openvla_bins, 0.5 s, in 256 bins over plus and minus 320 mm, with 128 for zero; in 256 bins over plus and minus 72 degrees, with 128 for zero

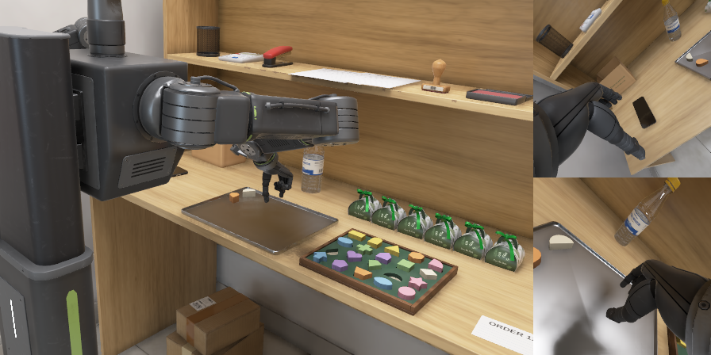R 21 50 1355, -5 95 32, 70 -20 68, 28, tips 13 11 105, 12 67 105, 5 36 62, -8 34 55, -18 33 50. L -404 -233 1427, -5 94 33, -66 22 -72, 81, tips 13 10 103, 18 -89 104, 3 -90 105, -11 -90 102, -24 -88 86. Base. Camera 552, 5 -94 -33

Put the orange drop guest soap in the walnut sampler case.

94 122 154 128 147 133 90 128 128 128 128 128 128 128 128 128 128 128 128 128 128 128 128 128 128 128 128 128 255 128 128 128 128 128 128 128 128 128 128 128 128 128 128 128 128 128 128
